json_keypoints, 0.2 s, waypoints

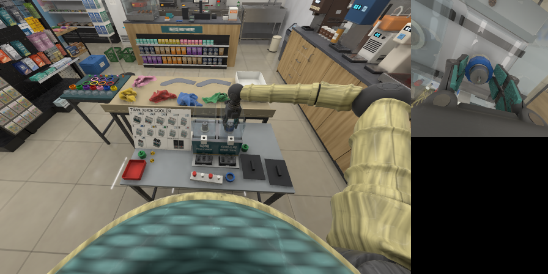R 747 -140 222, 0 0 -100, 14 -99 0, 56. Base. Head 1 50. Camera 127 1 845, 64 2 -77, 3 -100 0
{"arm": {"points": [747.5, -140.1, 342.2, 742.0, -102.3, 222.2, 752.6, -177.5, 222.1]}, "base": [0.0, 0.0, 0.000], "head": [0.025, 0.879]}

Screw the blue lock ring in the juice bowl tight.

{"arm": {"points": [747.4, -140.0, 342.2, 768.2, -114.2, 222.2, 726.5, -165.6, 222.2]}, "base": [0.1, 0.0, 0.000]}
